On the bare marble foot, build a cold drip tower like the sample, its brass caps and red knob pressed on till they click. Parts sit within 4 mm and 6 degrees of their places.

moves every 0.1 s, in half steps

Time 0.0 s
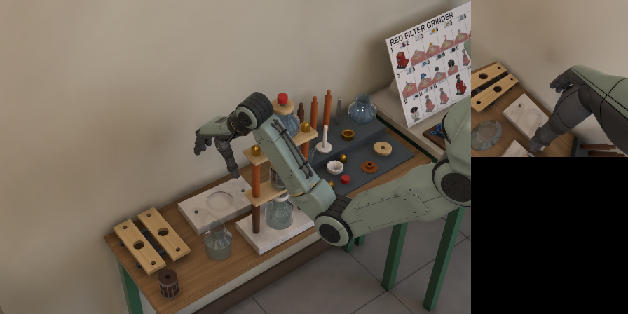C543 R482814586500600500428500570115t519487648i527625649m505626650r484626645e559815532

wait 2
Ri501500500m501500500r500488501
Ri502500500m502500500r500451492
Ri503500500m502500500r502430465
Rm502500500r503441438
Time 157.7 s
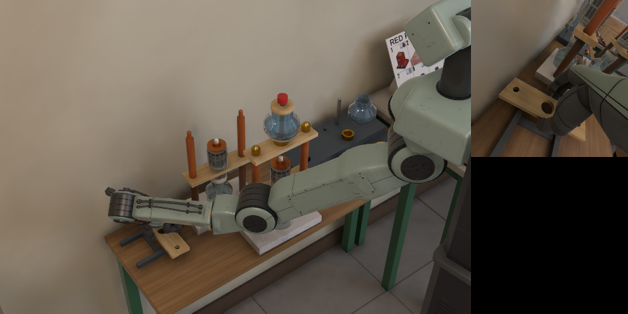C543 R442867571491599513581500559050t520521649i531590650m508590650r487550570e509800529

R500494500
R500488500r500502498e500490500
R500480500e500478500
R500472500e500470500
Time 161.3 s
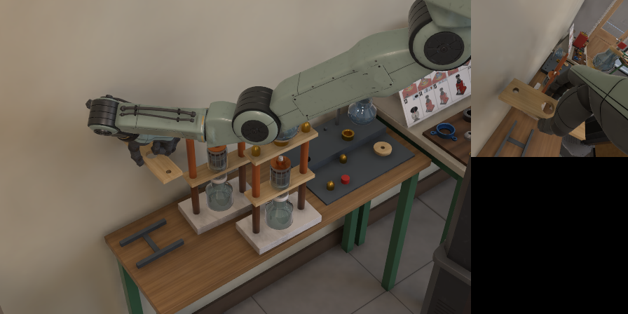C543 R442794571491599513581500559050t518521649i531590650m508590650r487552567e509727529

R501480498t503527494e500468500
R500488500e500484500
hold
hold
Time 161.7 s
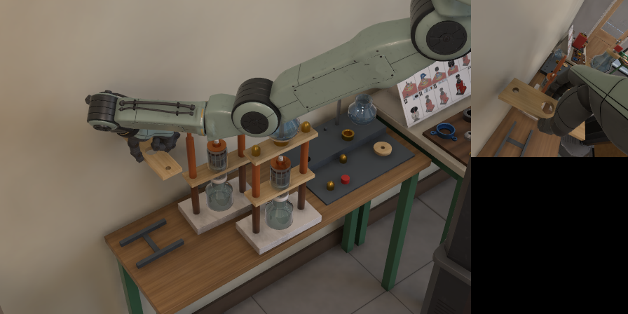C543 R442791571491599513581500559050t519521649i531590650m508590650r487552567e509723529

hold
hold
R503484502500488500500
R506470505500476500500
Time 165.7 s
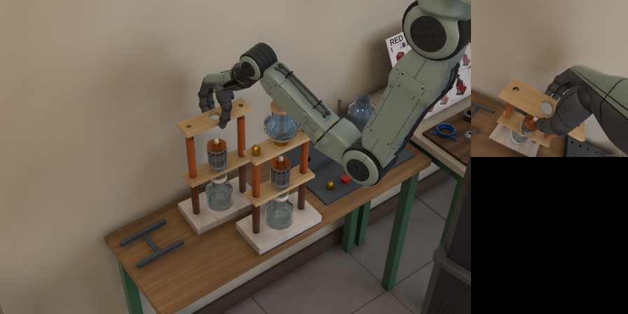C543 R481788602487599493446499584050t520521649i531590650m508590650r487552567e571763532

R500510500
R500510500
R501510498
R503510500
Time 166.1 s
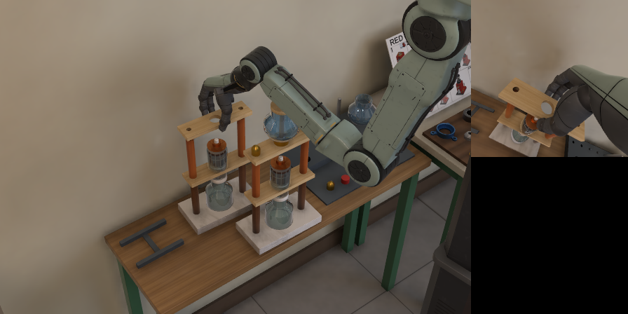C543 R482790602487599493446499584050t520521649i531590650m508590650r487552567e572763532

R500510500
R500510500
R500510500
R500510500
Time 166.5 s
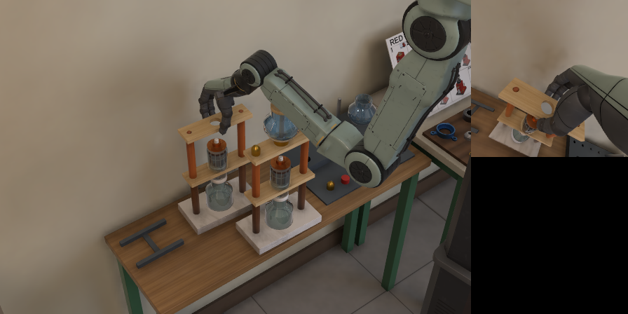C543 R482793602487599493446499584050t520521649i531590650m508590650r487552567e573763531

R500510500
R500510500
R500510500
hold
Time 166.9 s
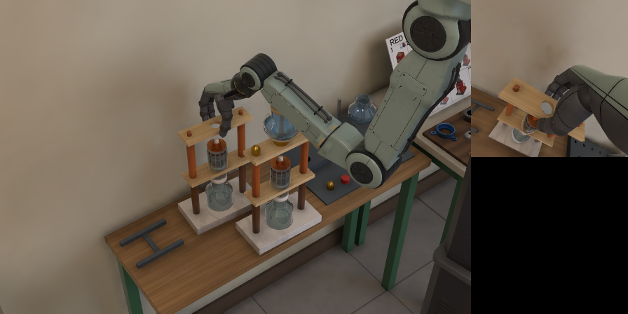C543 R481795602487599493446499584050t520521649i531590650m508590650r487552567e573763531

hold
Rt500520496i499490498m500490497
R500498500t500507499i500497499m500496499
Rt500499500i500501500m500501500
hold
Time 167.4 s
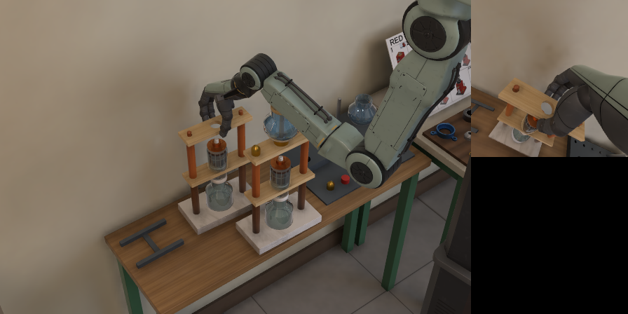C543 R481795602487599493446499584052t520520649i531590650m509590650r487552567e573763531

Ri500501500m500501500
Rt501500500i500501500m500501500
Rt500498500i500503500m500503500
R500498500t500494500i500506500m500507500r500498504
R500494500r500497507
R500486500t500498500m500503500r500497509
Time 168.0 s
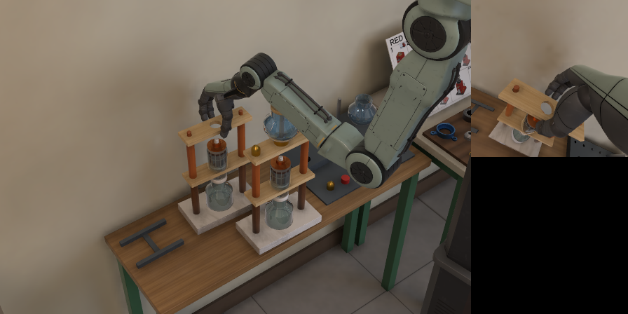C543 R481795602487599493446499584062t520515649i531596650m509597650r487551569e573763531

R500470500r500498507
R500456500r500499505
R500468500r500500503
Rm500500499
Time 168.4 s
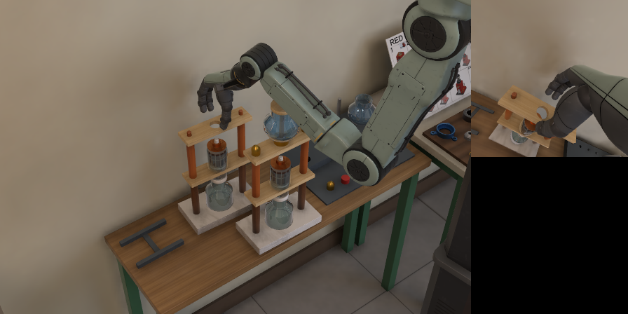C543 R481787602487599493446499584065t520514649i531598650m509598650r487548578e571763532

R500500500r500500501
Rr500500501
R503498502t500502500i500498500m500498500
R523494513501498498500t500505500i500495500m500495500
R546488525501496496500t500508500i500491500m500491500
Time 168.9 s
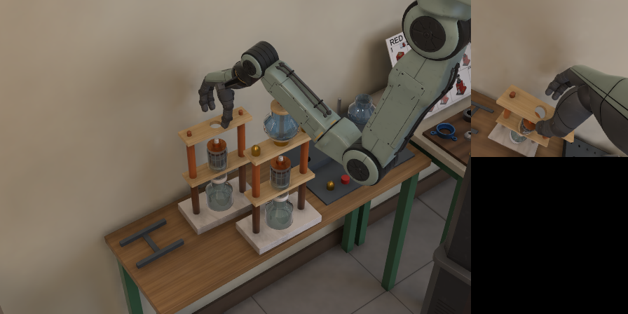C543 R483786603487599493445499584061t520516649i531596650m508596650r487548580e572763532

R567482538501494496500t499510500i500490500m500490500
R581478546502494497500t499511500i500489500m500489500
R591482546501494496500t500509500i500495500m500495500
R592488545502496494500t500503500i500495500m500495500
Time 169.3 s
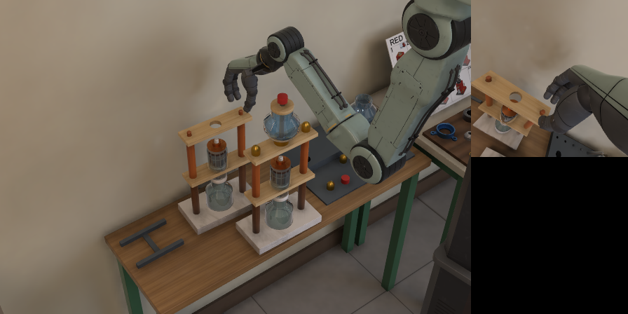C543 R498783611490599494442499582039t519527649i531585650m508584650r487548580e576763534

R594500539502498494500i500499500m499500500
R593514533504500495500t500505498i499495499m500497499r500500499
R592530527504502495500t500501500i500499500m500499500r499500500
R590542521504504495500t500504499i500498500r500500499
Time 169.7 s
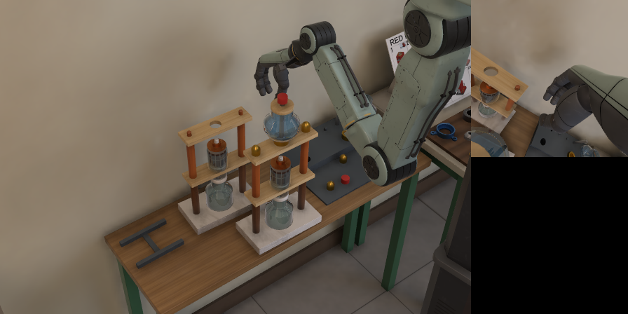C543 R522785620493600496441500581030t519532648i531580650m508581649r486548579e583764532

R584556511502508497500t501510498i499495499m500496499r500500497
R579568502502510497500t500500501i500501500m500500501r500500501
R571574496504512498500t500497501i500502500
R565578494504512498500m500502501r500500502
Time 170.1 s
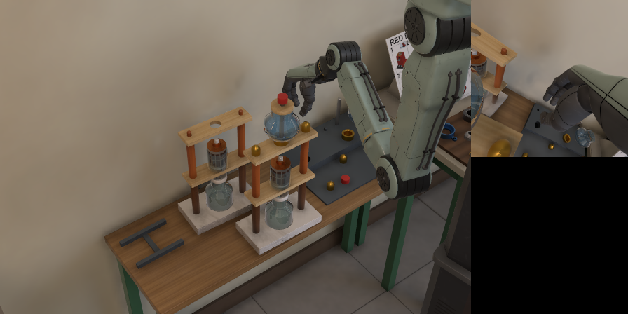C543 R540799622494600498447499585028t520533649i531580650m508581650r486548579e589766521

R563582490504512498500
R563582490504514498500
R563582490504514498500
R563582490504512498500
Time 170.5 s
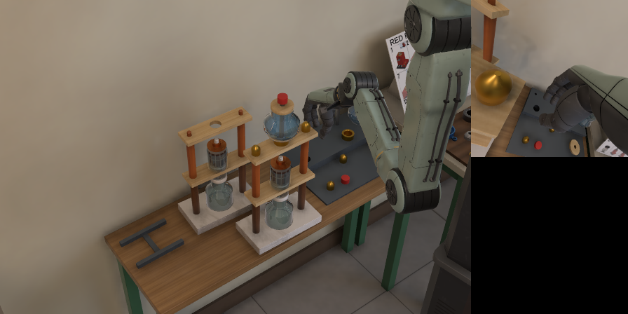C543 R554818620495600501456497590031t520531649i531581650m508581650r486548580e592766510

R562584492504512498500
R556586492504514498500
R538590496502514497500
R520596500498514496500
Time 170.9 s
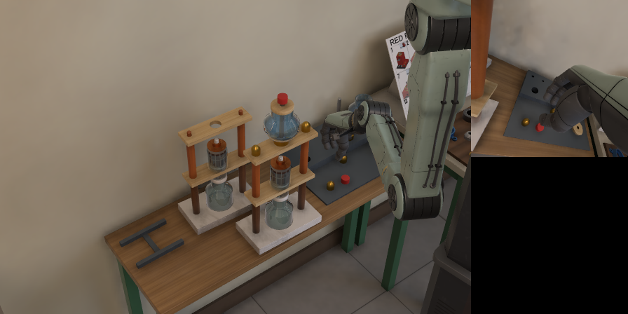C543 R565834618496600503463496593031t520531649i531581650m508581650r486548580e592765506

R502598504496512495500
R490594507496510492500
R488572506496508495500
R493546502
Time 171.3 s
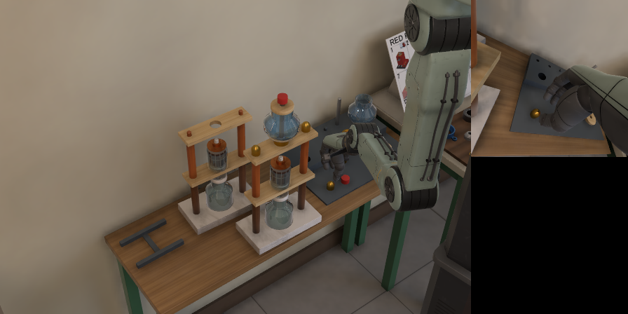C543 R565856619500600500471500596031t520531649i531581650m508581650r486548580e591766514

R498522499
hold
hold
hold
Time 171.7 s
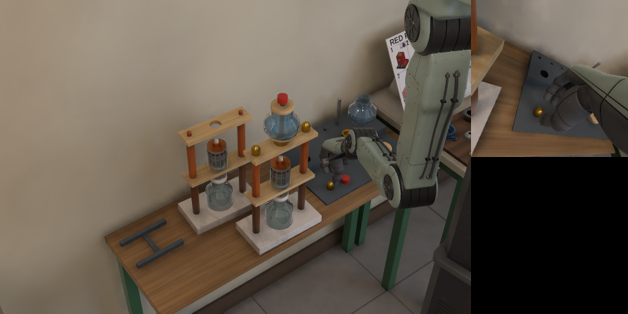C543 R565860619500600500472500596031t520531649i531581650m508581650r486548580e591766515

R499522502
R499544502503502500500
R498546499
R498538499
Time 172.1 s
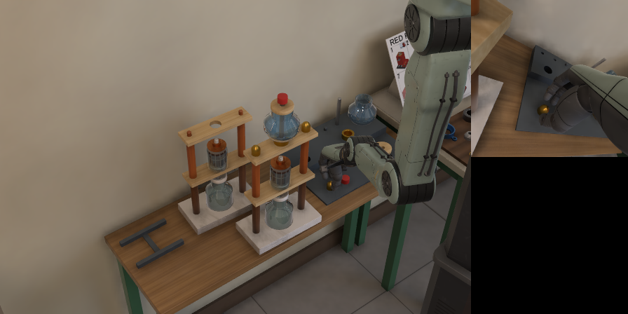C543 R565867619500600501473500596031t520531649i531581650m508581650r486548580e591766518

R500520500
hold
hold
R500500500t500502500i500499500m500498500
Rt500506500i500496500m500495500
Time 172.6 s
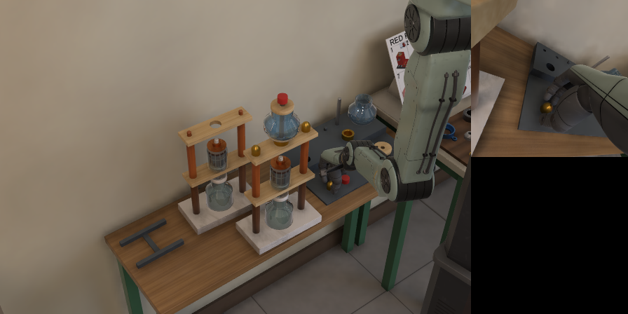C543 R565870619500600501473499596030t520531649i531581650m508581650r486548580e590766520

Rm500495500
Rt500505500i500496500m500495500
Rt500504500i500496500m500495500
Rt500504500i500496500m500495500
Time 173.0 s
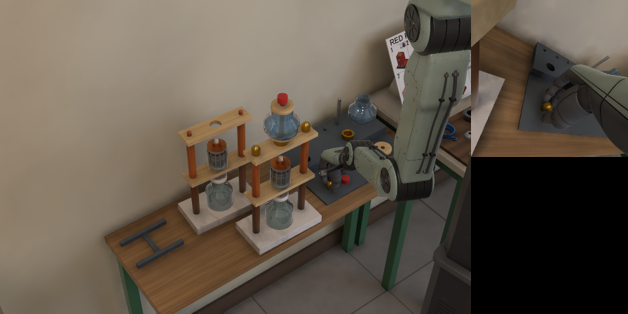C543 R565870619500600501473499596019t520537649i531576650m508575650r486548580e590766520

Rt500499500i500496500m500499500
Rt500501499i500501500m500498499
Rt500509498i499498499m500496498r500500499
Rt501516496i499495498m499493497r500500496
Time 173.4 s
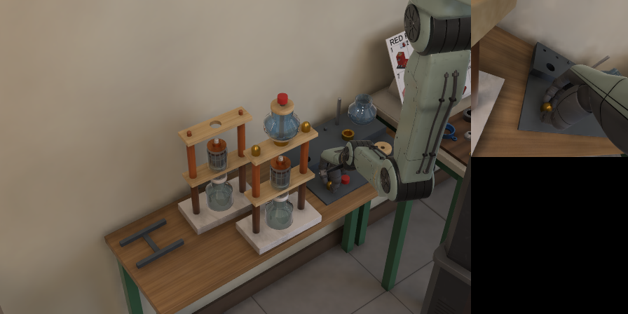C543 R565870619500600501473499596018t520537649i531575650m508574650r486548580e590766520

R500494500t501517495i499493498m499492497
R500468500m499491496r500500496
R500438500i499492498r500500497
R501412498500502500500r500500497
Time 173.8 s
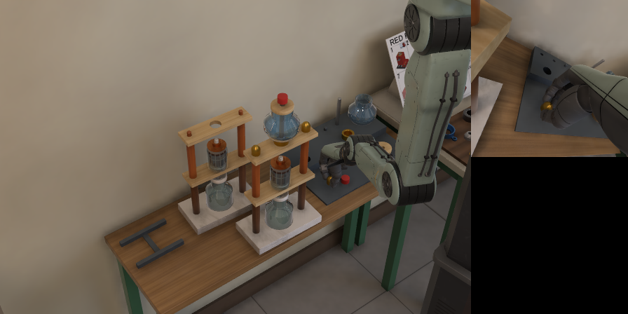C543 R565865619500600501473499596015t520540648i531575650m508573650r486548575e591766516

R500398500t501516495i499491497r500501497
R500394500500502500500m500491497r500501497
R500394500r500501497
R500394500497502500500t501517495r500501497
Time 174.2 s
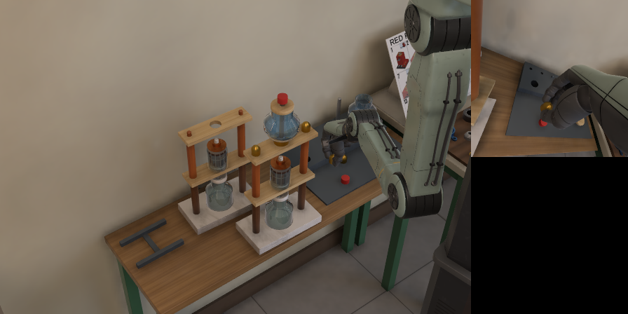C543 R565840619500600501475499597014t520540648i531574649m508573650r486549571e593765507

R500394503497504500500
R499394502r500501498
R494394501500502500500
R483396499500504500500
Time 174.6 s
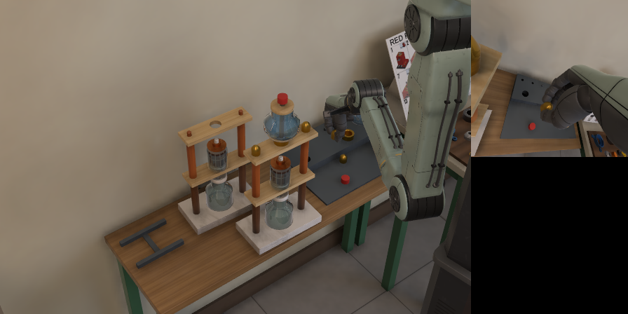C543 R565816619500600501477499597014t520540648i531573649m508573650r486551568e593765506

R471398498
R455406496497502500500
R438416496497502500500
R422426494499504502500
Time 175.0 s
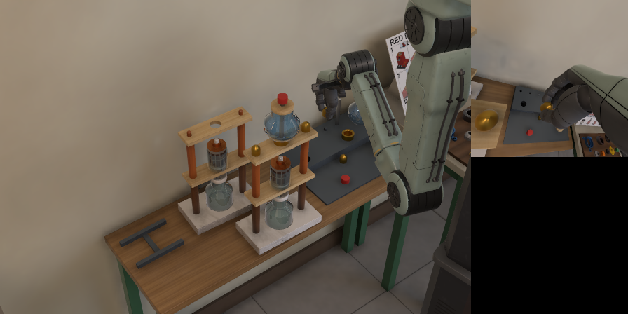C543 R555795618500600501480499598014t520540648i531573649m508573650r486551568e592766512

R410438492
R404452490498502499500
R400462489498502499500
R397466490499502502500
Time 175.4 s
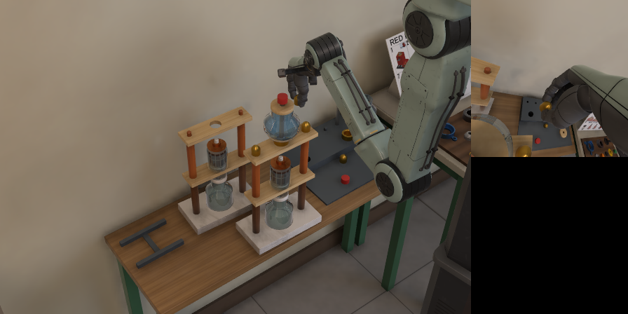C543 R535784615501600501482500598013t518541648i532575650m507570649r486551568e587766522

R399466491499502502500t503516495i497489497m500496498r500501499
R400466489499502502500
R400468489499502502500
R402484491
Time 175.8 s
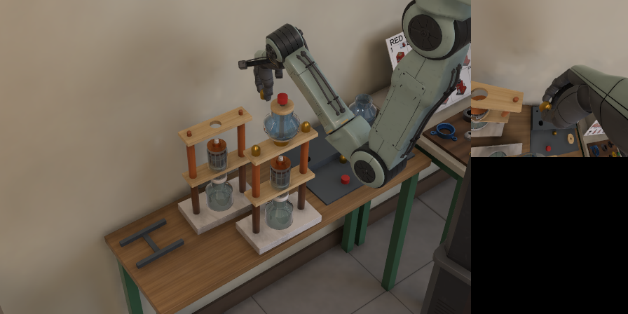C543 R512776613500600500484500599013t519541648i531575650m507570649r486552567e574763532

R410506489500502500500
R440530492
R475542496
R496530499500500503500
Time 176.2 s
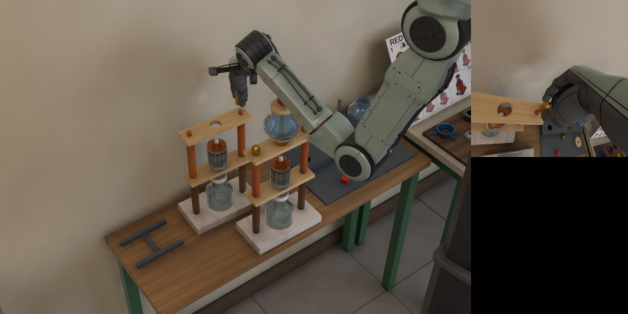C543 R498780612501600500485500599013t519541648i531576650m507570649r486552567e568761534

hold
hold
R502500501
hold
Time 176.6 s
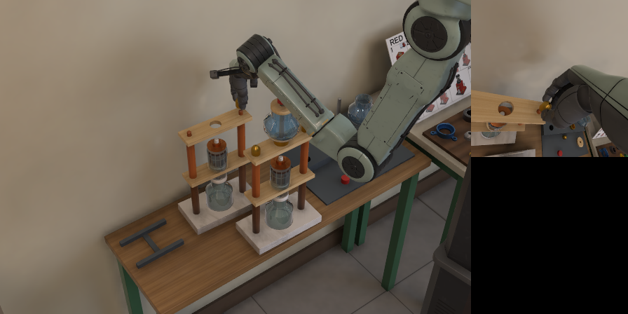C543 R498783612500600500485500599013t519541648i531576650m507570649r486552567e568762534

R502502501
R503504502
R503506502t504516495i498487496m500497499
R502508501
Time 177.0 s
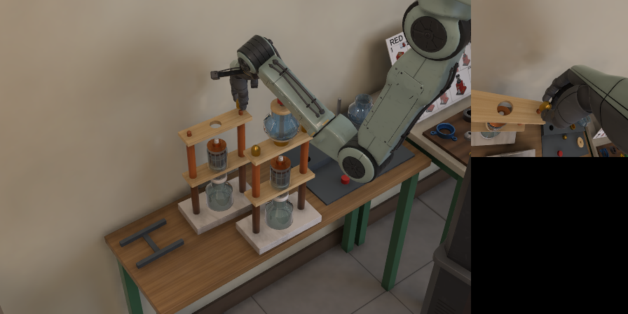C543 R499784612500600500485500599013t519541648i531575650m507570649r486552567e569762534

R500510500
R500512497
R501512498t503510497i498490497m501499500
R500510500t503511497
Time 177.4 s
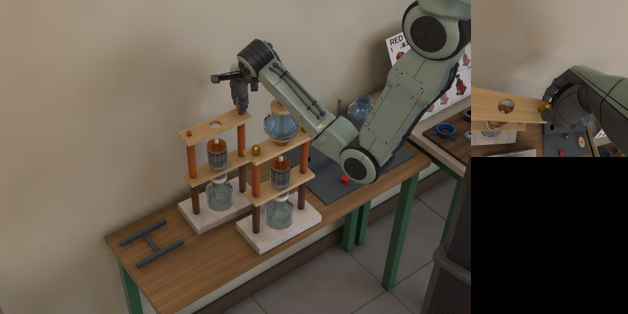C543 R499787612500600500485500599013t519541648i531575650m508570649r486552567e570762533

R500510500t503513496i497488496m500498499
R500510500t503515495m500497498
R500510500t503516495i497487495
R500510500
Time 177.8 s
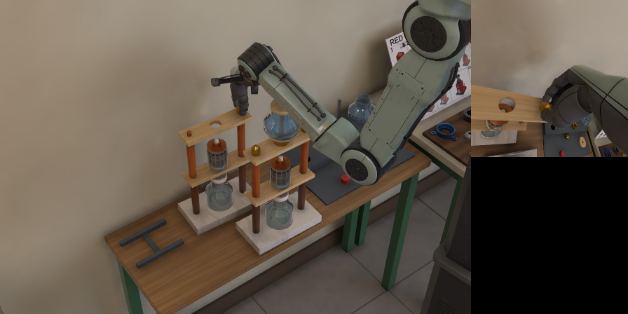C543 R499789612500600500485500599013t520541648i531576650m508570649r486552567e570762532

R500508500
R500506500
hold
hold
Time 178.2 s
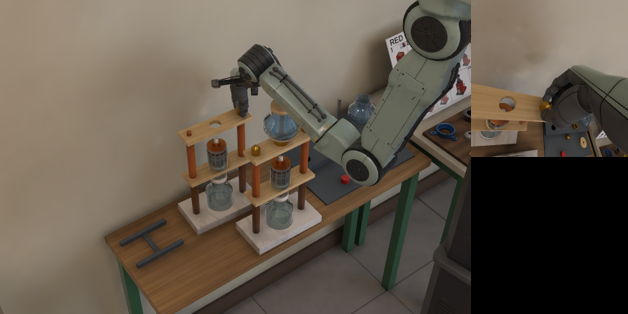C543 R499790612500600500485499599013t520541648i531576650m508570649r486552567e571762532

R500504500t502511497i499491498m500499500
R500502500t501503499i500497499
Rt500499500i500501500m500501500
hold
Rt500499500i499501500m500502500
hold
Rt500497500i500503500m500504500
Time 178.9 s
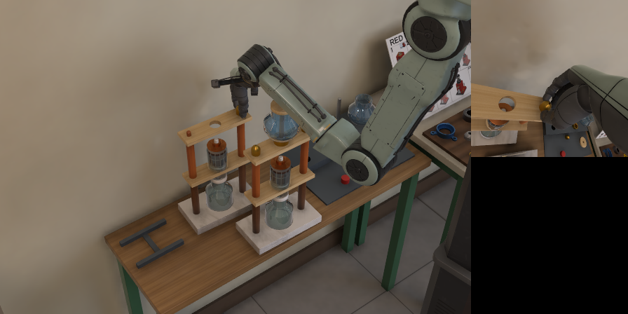C543 R499790612500600500485500599017t520538648i531578650m508571649r486552567e571762532

R500500500t500496500i500504500m500505500
R500494500
R500488500i500501500m500504501r500499504
R498482499t500499500i500499500r500497507
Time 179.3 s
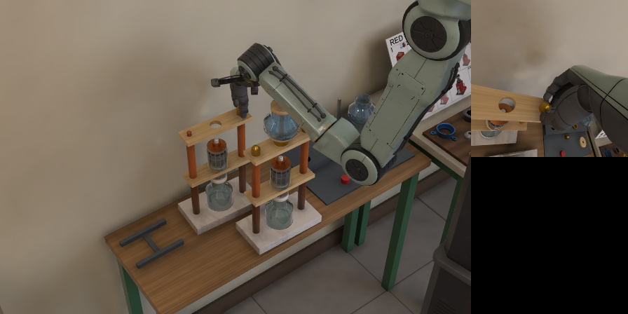C543 R499789612500600500485500599025t519535648i531582650m508576649r486551568e570762532

R496480499t500499500i500498500m500502501r500497508
R496482499i500498500r500498507
R497488500m500501500r500500505
R500494500t500499500r500500504
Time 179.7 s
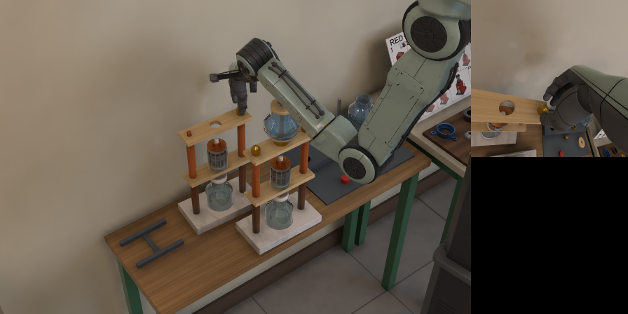C543 R498785612500600500485500599026t519534648i531579650m508578650r486548577e569762533

hold
hold
hold
Rt500503500i500497500m500497500
Rt500504500i500495500m500495500
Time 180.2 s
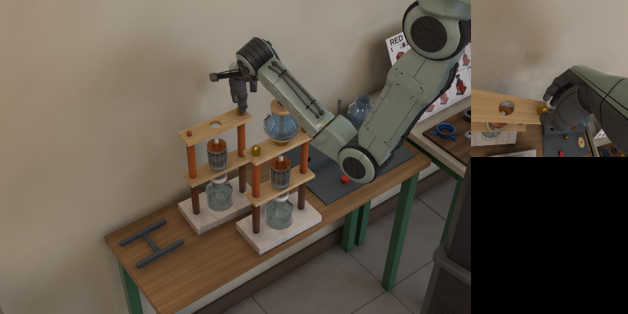C543 R498785612500600500485500599026t519534648i531579650m508578650r486548580e569762533

Rt500504500
Rt500504500i500495500m500495500
Rt500503500i500495500m500495500
Rt500503500i500495500m500495500
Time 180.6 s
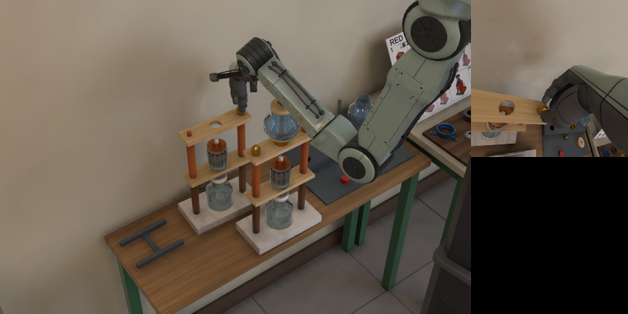C543 R498785612500600500485500599013t519539648i531571650m508571650r486548580e569762533

Rt500504500i500495500m500495500
Ri500495500m500495500
Rt500504500i500495500m500495500
Rt500504500i500495500m500495500
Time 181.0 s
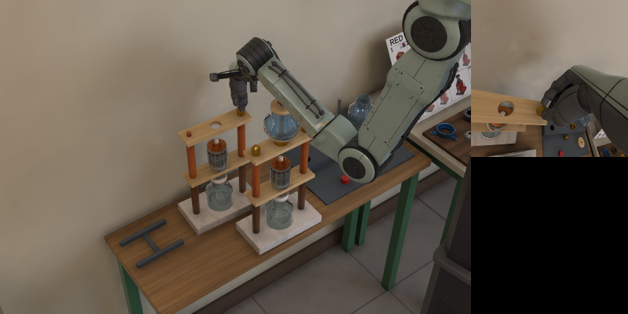C543 R498785612500600500485500599003t520543648i531565650m508565650r486548580e569762533

Rt500504500i500496500
R500506500t500504500
R500512500t500505498i499497498m500497498
R500516500t500505498r500500498
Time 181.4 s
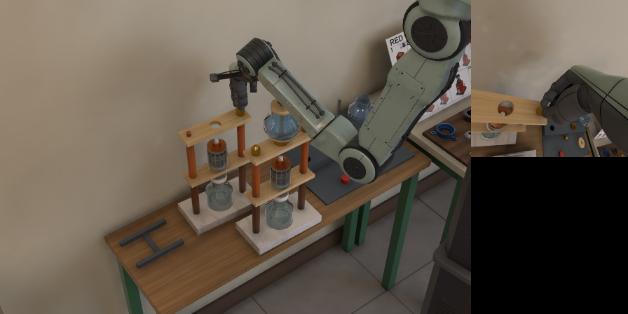C543 R498785612499600501485499599000t520546648i531562649m508563650r486548580e569762533

R500522500i499498499
R500526500r500500498
R500530497
R500536497r500500499
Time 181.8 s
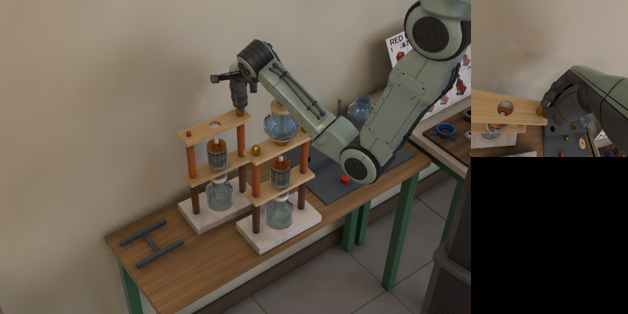C543 R498786612499600501485498599000t520546648i530562650m508563649r486548577e569762533

R500540497
R501546498
R500550497
R501552496
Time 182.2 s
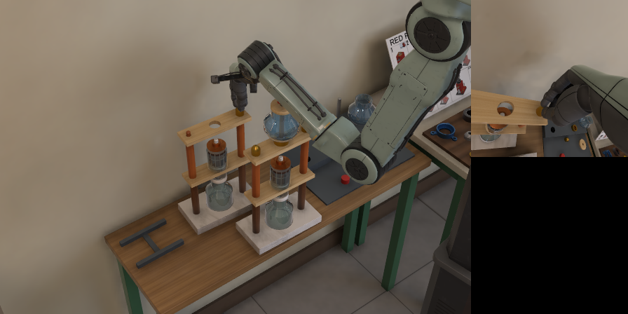C543 R498786612498600502485497599000t520545648i530562650m508563648r486548577e570762533

R501556496
R501562496
R502566494495500496500
R505568494
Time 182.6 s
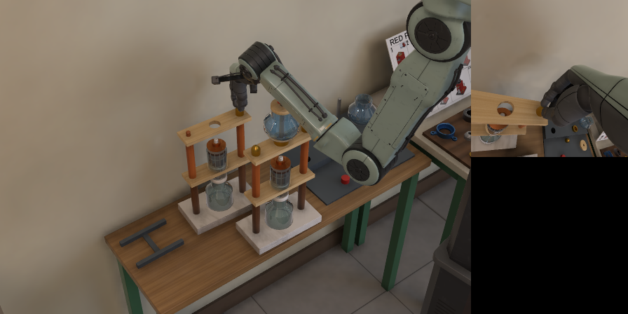C543 R498786612497600503485496599000t520545648i530562650m508563648r486548577e570762533

hold
R502564494
R502562494
hold
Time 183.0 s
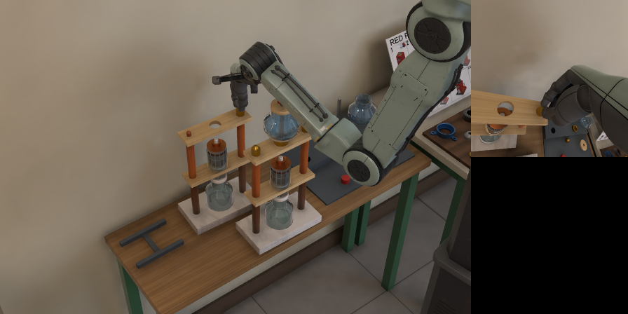C543 R498786612497600503485496599000t520545648i530562650m508563648r486548577e570762532

hold
R502528497497500498500t500502500i500499500m500499500
R500496500500500500500t500499500i500499500m500499500
R496466505i500501500m500500499
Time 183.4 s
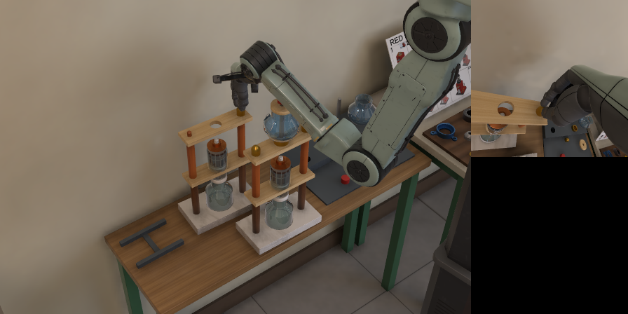C543 R498785612497600503485497599000t520545648i531562650m508563648r486548577e571763532

R505446504m500501500
R538466513t500495500i500508500m500507501r500500501
R568504526t500491500i500512500m500511501r500500502
R579536535t500488501i500514500m500513501
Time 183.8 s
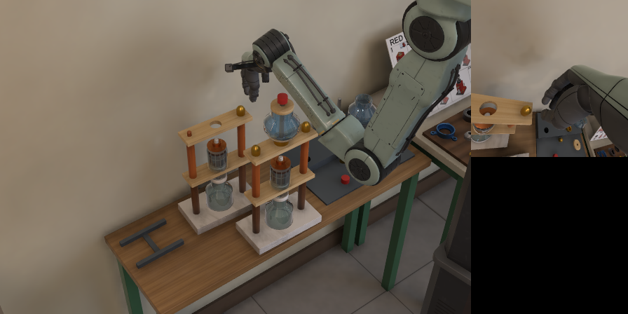C543 R508780616497600503485496599013t520539648i530571649m508571649r486548578e573763533

R578552539t500488501i500512501m500512501r500500502
R577558538500504500500t500493501
R575558534500508500500t500498500
R573556530500518500500i500501500
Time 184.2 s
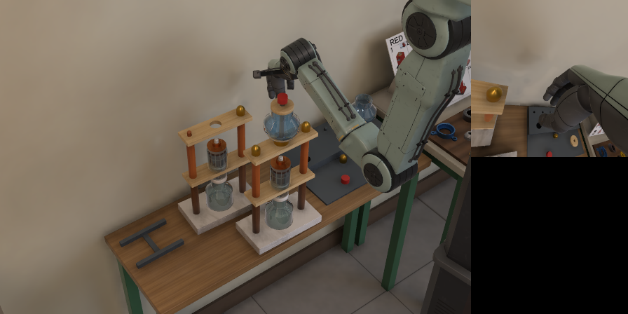C543 R525793625496600502490498599031t520530649i531581650m508581650r486548580e582765528

R570552530501530498500
R563548530501534498500
R557544528498536499500
R552540524498536499500
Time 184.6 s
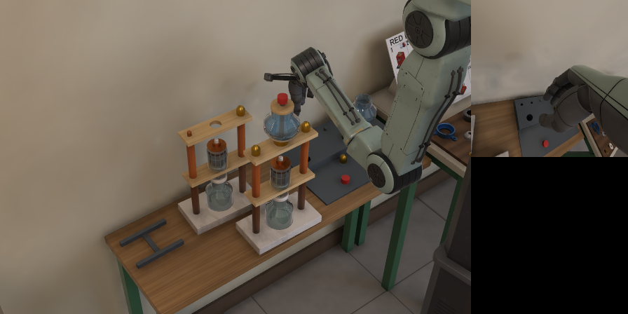C543 R539803631497600502516499599031t520531648i531581650m508581650r486548580e584765527

R550536523501536498500
R549536522501536498500
R546534522498536499500
R546534522498534499500
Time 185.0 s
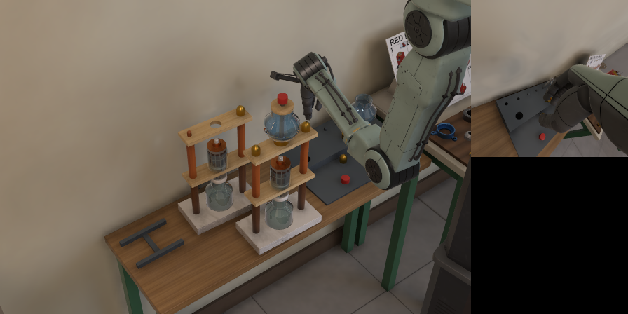C543 R550811636498600502542499591031t520531648i531581650m508581650r486548580e583765530

R546534522500534497500
R546534522500534497500
R547536521498534499500
R551538522498536499500
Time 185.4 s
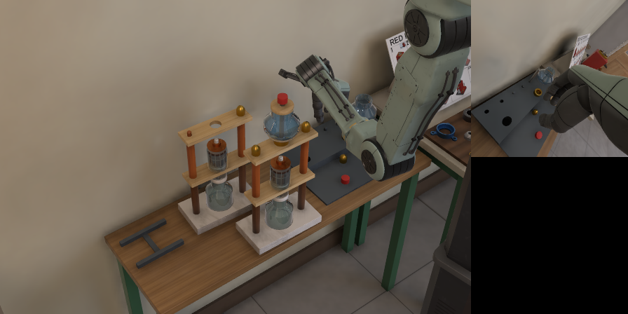C543 R561819641499600501565500576031t520531648i531581650m508581650r486548580e582763536

R552538524498536499500
R555540527498534499500
R557542528501534498500
R552538524501528498500
